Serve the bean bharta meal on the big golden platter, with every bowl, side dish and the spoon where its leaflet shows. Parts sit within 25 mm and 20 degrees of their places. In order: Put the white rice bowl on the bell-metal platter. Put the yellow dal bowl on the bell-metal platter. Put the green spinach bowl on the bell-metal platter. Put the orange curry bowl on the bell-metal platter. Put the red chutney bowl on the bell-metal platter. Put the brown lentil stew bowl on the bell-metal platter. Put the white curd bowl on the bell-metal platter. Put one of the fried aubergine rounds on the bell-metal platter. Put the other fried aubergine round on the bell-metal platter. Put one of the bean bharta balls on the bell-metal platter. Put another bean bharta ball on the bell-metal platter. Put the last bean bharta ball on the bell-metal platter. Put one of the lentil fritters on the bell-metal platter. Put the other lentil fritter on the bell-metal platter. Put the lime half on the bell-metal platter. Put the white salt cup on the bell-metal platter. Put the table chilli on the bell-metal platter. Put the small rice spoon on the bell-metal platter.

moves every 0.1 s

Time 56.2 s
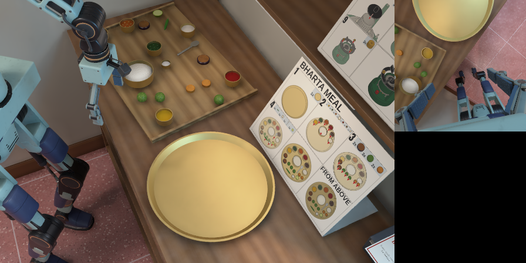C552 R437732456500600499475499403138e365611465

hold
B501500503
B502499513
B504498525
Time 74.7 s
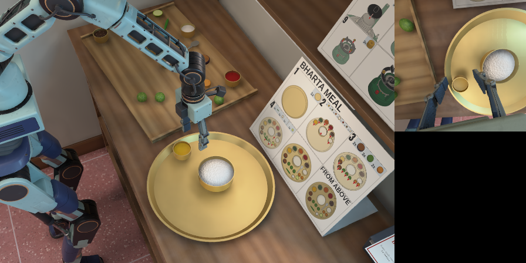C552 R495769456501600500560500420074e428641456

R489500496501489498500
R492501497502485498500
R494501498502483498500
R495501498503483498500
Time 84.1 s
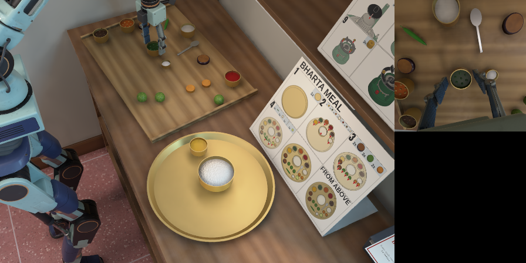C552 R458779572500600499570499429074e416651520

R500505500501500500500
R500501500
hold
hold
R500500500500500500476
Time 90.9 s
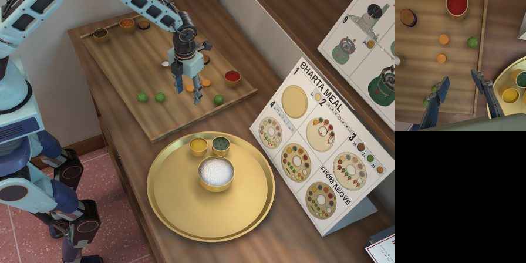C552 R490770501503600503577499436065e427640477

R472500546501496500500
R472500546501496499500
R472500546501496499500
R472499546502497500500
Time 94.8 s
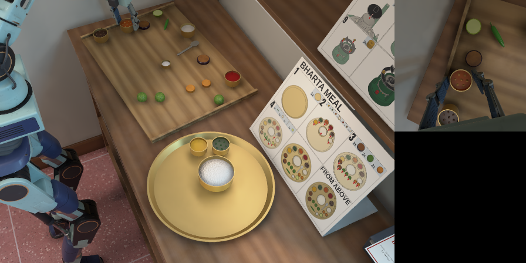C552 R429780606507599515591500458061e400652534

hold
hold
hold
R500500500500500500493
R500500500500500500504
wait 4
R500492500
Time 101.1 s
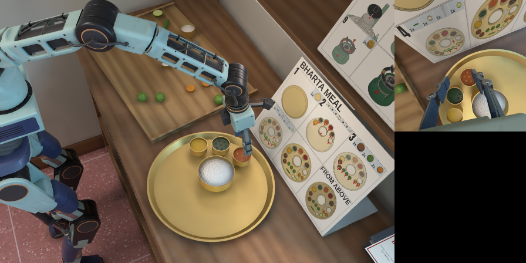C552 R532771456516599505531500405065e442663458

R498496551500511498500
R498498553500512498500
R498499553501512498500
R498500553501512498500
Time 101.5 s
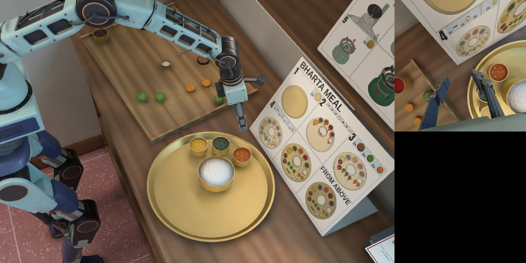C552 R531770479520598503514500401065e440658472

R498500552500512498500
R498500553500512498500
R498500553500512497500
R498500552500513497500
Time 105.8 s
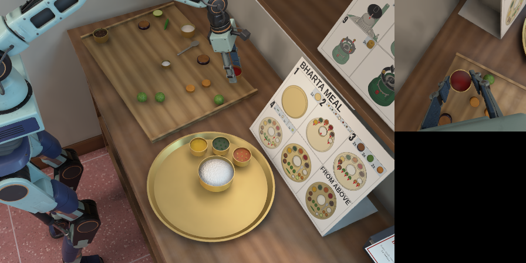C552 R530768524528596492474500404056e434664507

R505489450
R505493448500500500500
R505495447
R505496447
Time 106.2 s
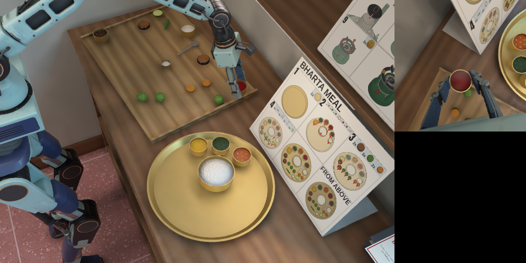C552 R532764502528596493474500404056e435657495

R505497447
R506497448
R505496447
R505496446500500499500
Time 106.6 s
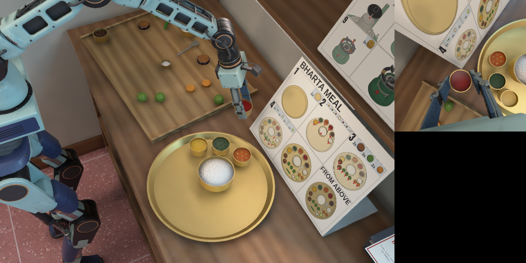C552 R535763479528596492474500404056e437655483

R505496447
R506497447
R506497447
R505499447
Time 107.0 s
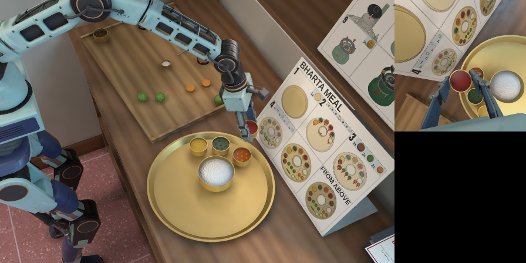C552 R537762456528596493474500404056e439656469

R505503447
R505509450
R504522459
R504531470
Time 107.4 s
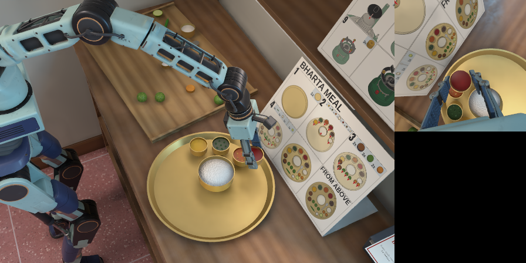C552 R539766435528596493474500404056e441662457

R502534483
R501530494
R500522499
R500514500
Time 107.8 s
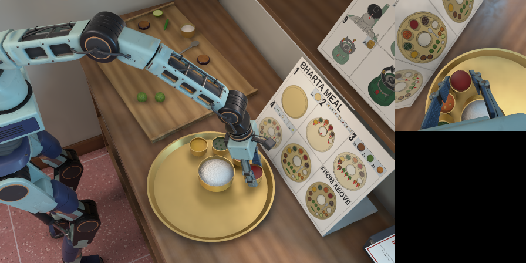C552 R540779430528596492474500404056e444671454

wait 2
R500501501
hold
R500501500500500500510
R500501500500500500509
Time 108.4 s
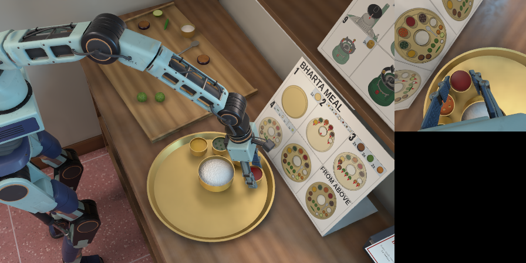C552 R540781430528596492474500404056e445672454

R500501500
hold
R500495500
R500488500
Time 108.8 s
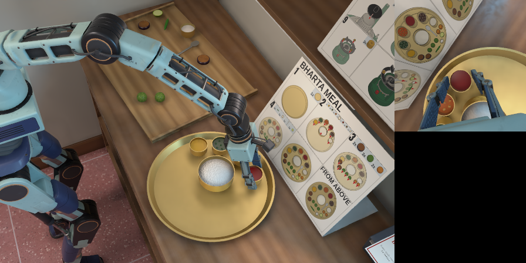C552 R540781430528596492474500404065e445672454

R497479503
R493474508
R485476518500499500500
R475483530500498500500
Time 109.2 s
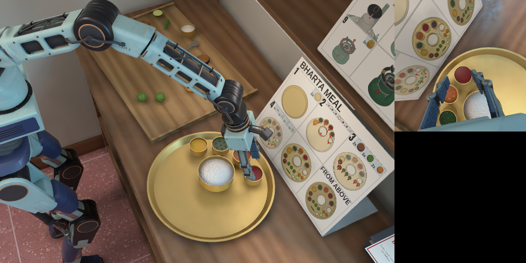C552 R538772433529595492474500403065e441661457

R468490540500497501500
R465495542500496501500
R465499542500495501500
R464500543500494501500
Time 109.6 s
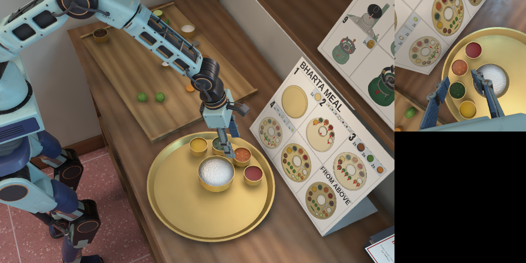C552 R522768451529595494480500402065e433646466

R464501543500494501500
R465501542500494501500
R465501542500494501500
R465500542500494501500
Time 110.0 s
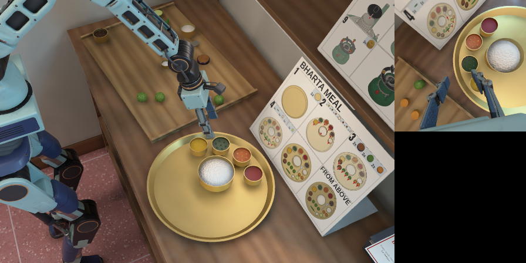C552 R506768470530595497489500401065e425637475

R464500542500495501500
R464501541500494500500
R465501542500494500500
R465501542500494501500
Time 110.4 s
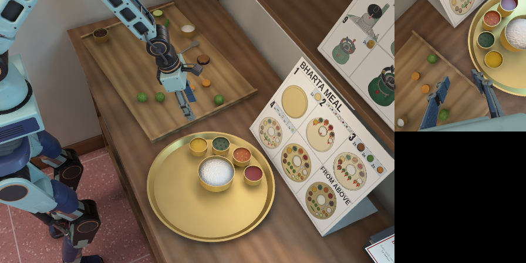C552 R491768488530595499498500400065e417631485

R465501542500494501500
R464501542501495501500
R464500542501495501500
R465500542500494501500
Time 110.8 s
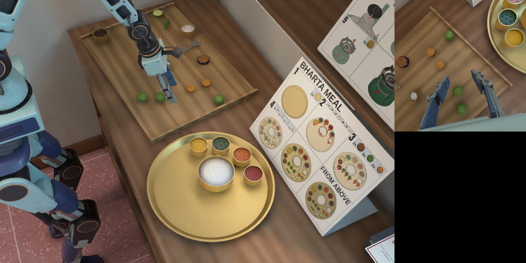C552 R475768507530595502506500400065e408627495

R464501542500494501500
R465501542500494500500
R465501541500494500500
R464501542500494501500
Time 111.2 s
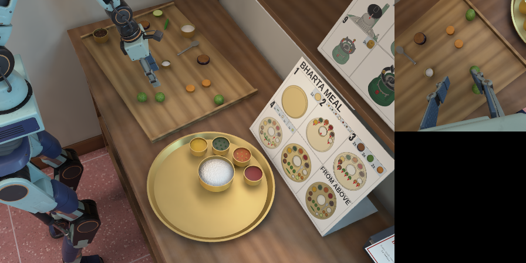C552 R459768525529595505515500401065e397626506

R465501541500494501500
R465500542500494500500
R464500542500494500500
R465501542500495500500
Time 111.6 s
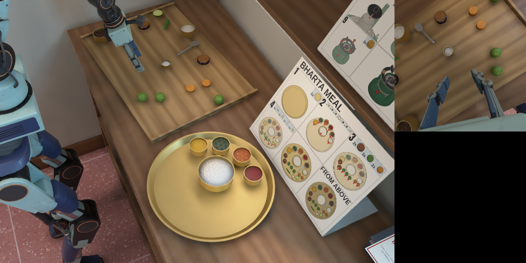C552 R444769543529596507524500403065e385626516

R465501542500495500500
R464501542500494501500
R465500541500494501500
R466500542500494500500
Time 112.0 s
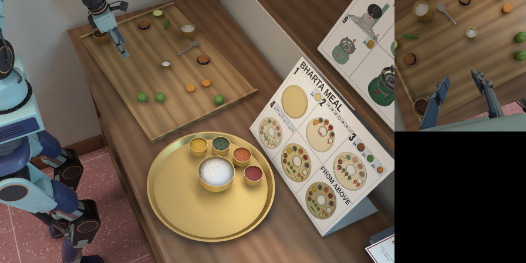C552 R429769562528596509531500405065e372628523

R464501543500494500500
R465501542501494500500
R465501541501494500500
R467501539500496501500
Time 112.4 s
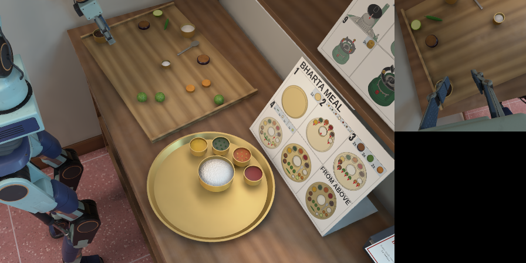C552 R413769580528595512540500408065e361632529

R472502533500497501500
R481503523
R489503512
R496501506
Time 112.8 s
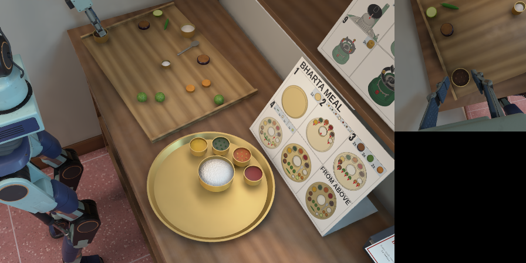C552 R404770591527596512542500409065e355636533

hold
hold
hold
hold
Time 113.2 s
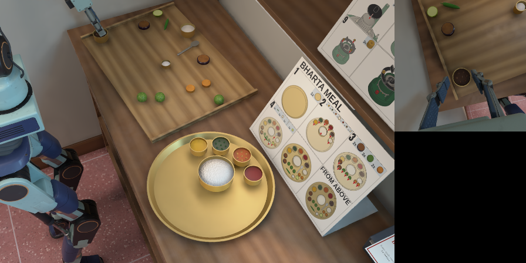C552 R404770591527596513542500409065e355636533

R502505500500500500509
R505510501
R504516502
R502518501
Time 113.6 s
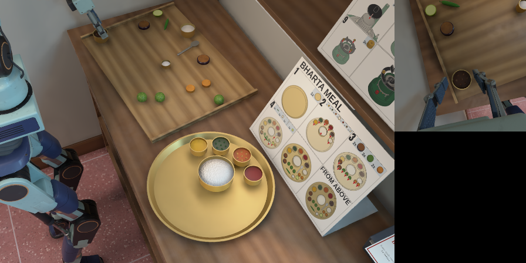C552 R405774592526596512542500409074e357639536

R501516500
R500511500
R499506500
hold
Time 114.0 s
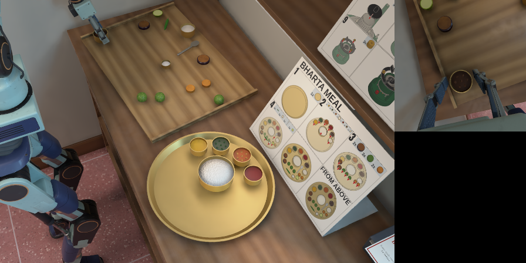C552 R405779592527596513542500409074e357642539

hold
hold
R501500500500500500475
hold
hold
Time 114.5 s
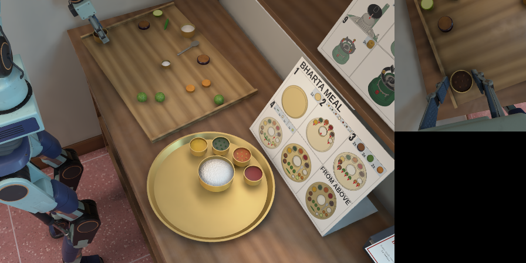C552 R405779592526596513542501409061e358642538

hold
R500501499
hold
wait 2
R500493500
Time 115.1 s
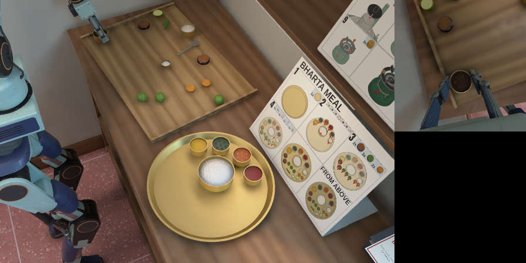C552 R405779592526596513542501409055e358642538

R501485499
R504481495
R508484488
R517488477
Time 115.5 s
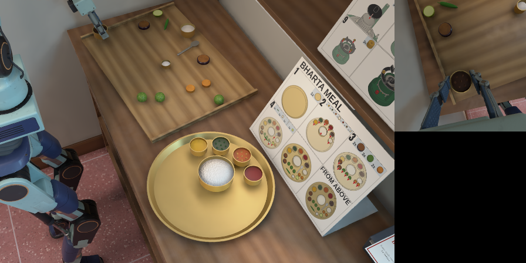C552 R407772589526596513542500409055e358637534

R526491465
R530494458
R531495456
R532496456
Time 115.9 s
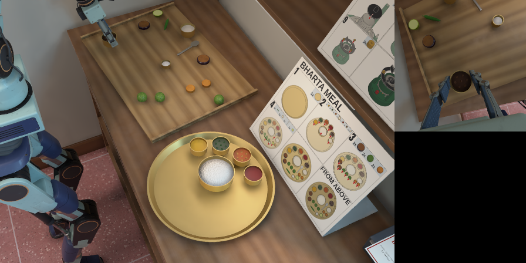C552 R419770572526596513542501409055e368630526

R532497456499499500500
R532497456
R532497456
R532497456500500499500
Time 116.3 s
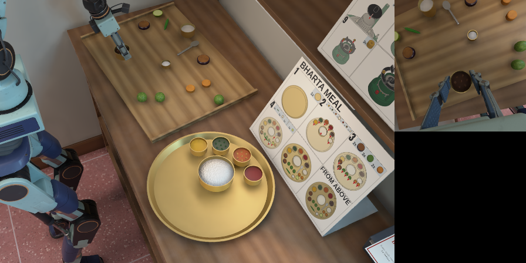C552 R433768553526596513543500410055e381625516

R532497456
R533496456
R532497456500499500500
R532497456
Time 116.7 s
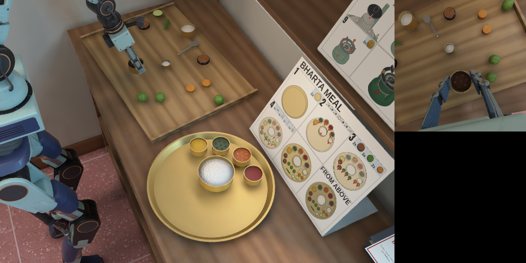C552 R446767536526596513544500410055e394623502

R532497455
R533496455500500500500
R533496455
R533497455500499499500
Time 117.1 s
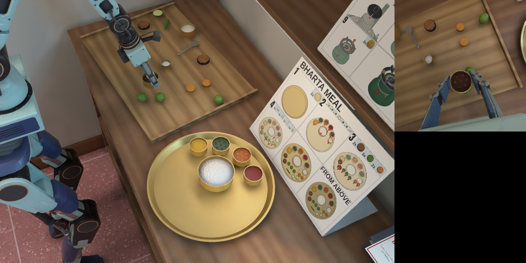C552 R461766515526596513545500411055e404622485

R532497455
R532497456
R533497455500500500500
R533497455
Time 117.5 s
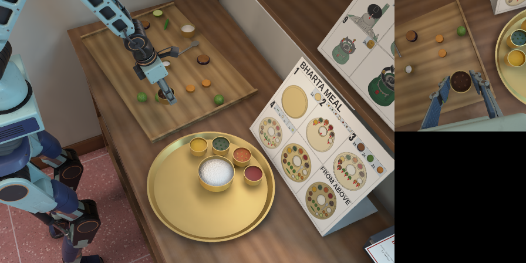C552 R475765495526596514546500411055e411625468

R533496455500499499500
R532496455
R532497455
R532497455e509515467
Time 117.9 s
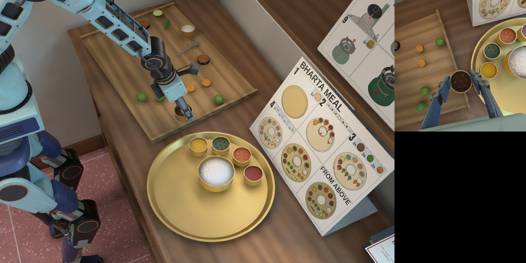C552 R488764478526596514547500412055e415630453

R532497457
R532496456500499499500
R532497456
R532497456
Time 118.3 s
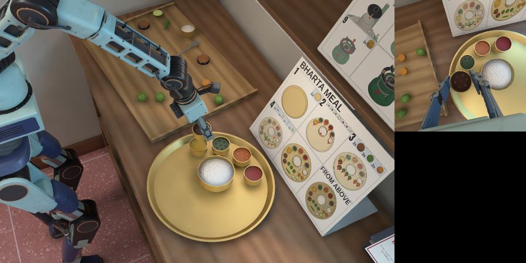C552 R504763456525596514548500412055e419638440

R532497456
R532496455500499499500
R532497455
R533497455
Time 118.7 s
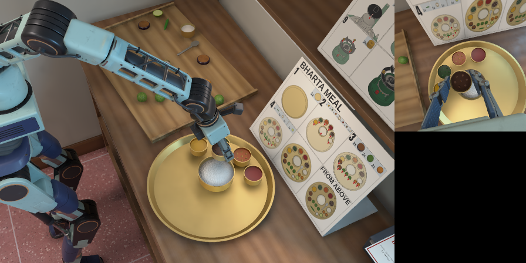C552 R517762437525596515549501413055e424649431

R533498456
R532502455499500499500
R531509457
R527521464
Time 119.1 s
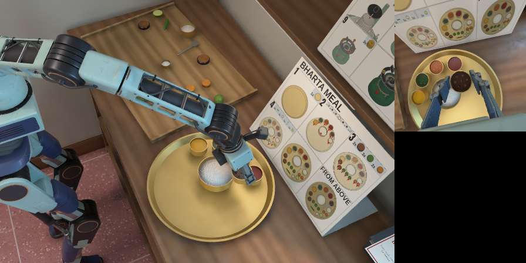C552 R531763418524596515549501413055e432667426

R521531472
R512533484
R506531493
R503523499
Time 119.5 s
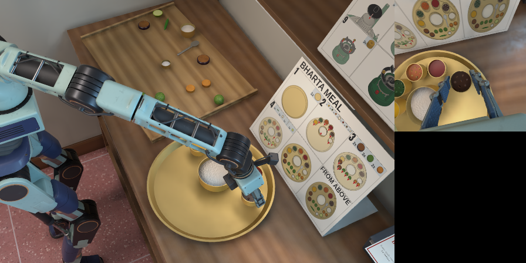C552 R536777410525596515550500413055e438686425

R501515500500500499500
hold
hold
R500500500
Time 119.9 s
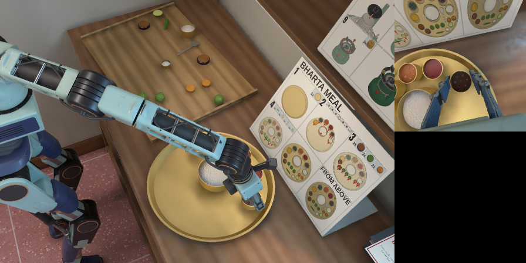C552 R537781410526596515550500413055e438688425

hold
R500500500
hold
R500500500500500500510
hold
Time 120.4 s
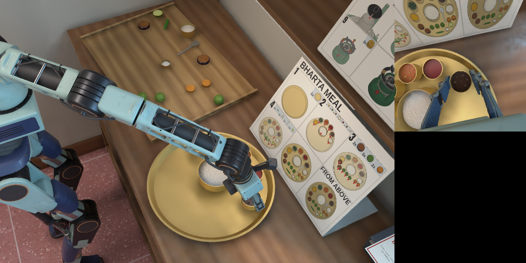C552 R537781410526596515550500413055e438688425

hold
hold
R500495500
R500488500
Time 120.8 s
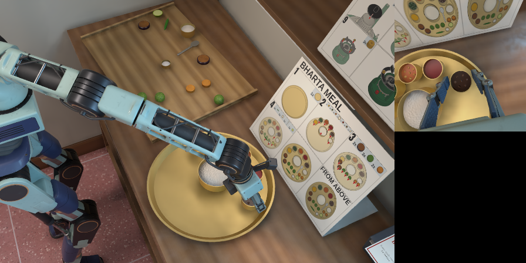C552 R537781410526596515550500413065e438688425

R499480504500500501500
R498475510
R495476522
R490481536
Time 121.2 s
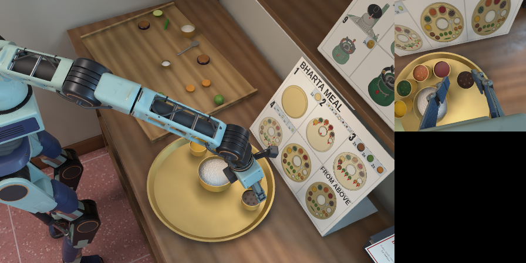C552 R536771415525596514549500413065e436677426

R487489547
R487495552500501500500
R487498552
R486500553500501501500e496476518
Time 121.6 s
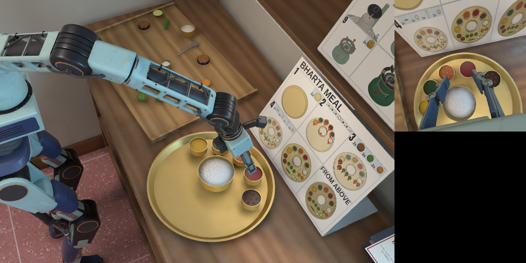C552 R530768436526596514548499412065e433661433

R486500553e498480520
R487501553501501501500
R487501553501502501500
R486501552
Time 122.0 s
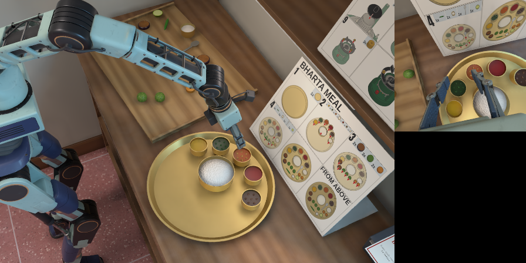C552 R525768456526596514547500412065e433652443

R486500552500501500500
R486500552500502500500
R487500552
R487500551500501501500
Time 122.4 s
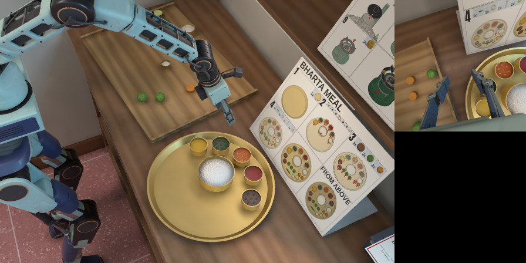C552 R518768482527596513544500410065e432646457

R486501552500501501500
R486501553500502500500
R486501552
R487500552500501500500
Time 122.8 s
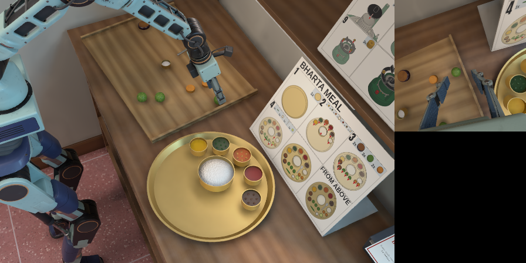C552 R512768505527596512542500409065e431643473

R487500552500501501500
R486501552500502501500
R486501551
R487500552500501500500
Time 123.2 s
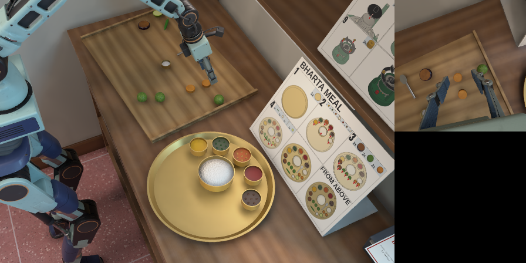C552 R506768527526596512540500408065e428644488

R487500552500502500500
R487501553
R486501552500501500500
R486501551500501500500
